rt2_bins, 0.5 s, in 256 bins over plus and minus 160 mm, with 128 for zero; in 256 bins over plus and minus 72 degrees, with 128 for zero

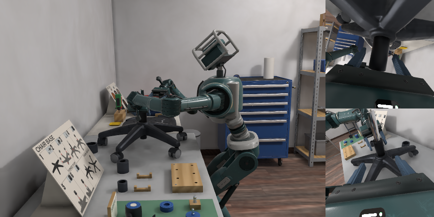R 435 -59 1006, 25 89 -37, 96 -27 1, 84. L 476 111 950, 2 -82 -58, 100 2 2, 76. Base. Camera 13 1789 1326, 19 -96 -20, -98 -19 -3

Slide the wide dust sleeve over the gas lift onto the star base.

0 128 128 128 128 128 128 59 157 161 133 150 107 108 56 128 128 128
